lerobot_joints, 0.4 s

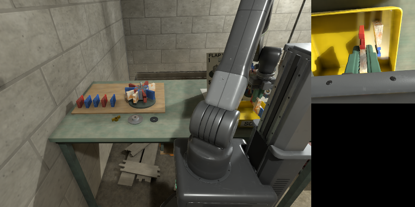R joints 125 39 92 0 49 -36, -263 -348 97, 0 0 -100, -100 -3 0, 11. Torso joints 466. Base. Camera 214 399 558, 4 -84 -54, -100 -3 -3
{"j1.pos": 124.9, "j2.pos": 38.5, "j3.pos": 92.3, "j4.pos": -0.1, "j5.pos": 49.3, "j6.pos": -36.3, "grip.pos": 10, "t1.pos": 466.4, "forward.pos": 0.0, "left.pos": 0.0, "turn_left.pos": 0.0}

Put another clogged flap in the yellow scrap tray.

{"j1.pos": 125.0, "j2.pos": 43.5, "j3.pos": 93.8, "j4.pos": 0.2, "j5.pos": 42.4, "j6.pos": -36.6, "grip.pos": 0, "t1.pos": 466.4, "forward.pos": -0.1, "left.pos": 0.0, "turn_left.pos": 0.0}
